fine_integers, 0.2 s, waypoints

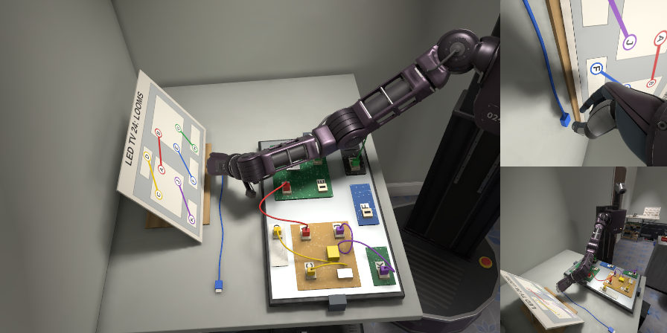R 425 -639 41, -59 -40 -70, 56 -83 -1, 9, tips 13 24 104, 13 55 105, 5 36 63, -8 34 55, -18 33 50. Base. Camera 1019 -71 1040, -50 -38 -78, -55 83 -6
42469,-63912,4136,25840,8029,-10885,943,1255,2364,10408,1282,5506,10503,532,3627,6274,-805,3394,5529,-1774,3292,5023,0,0,0

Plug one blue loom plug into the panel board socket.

42462,-63960,3759,25846,8026,-10877,943,1250,2405,10402,1272,5519,10502,528,3613,6277,-817,3408,5491,-1729,3303,4985,0,0,2
